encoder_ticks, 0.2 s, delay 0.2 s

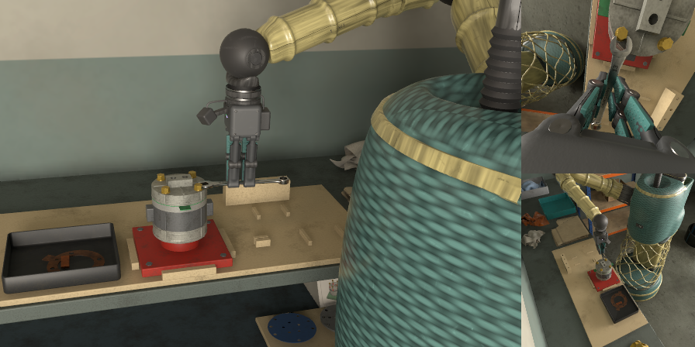R joints 126 40 63 126 111 73 19, 561 -87 178, 1 1 -100, 84 -54 0, 13. Torso joints 552. Base. Camera -247 658 642, 66 -65 -38, -69 -72 3
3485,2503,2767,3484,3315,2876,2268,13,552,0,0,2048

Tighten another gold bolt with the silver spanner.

3489,2493,2766,3490,3320,2866,2362,0,552,0,0,2048
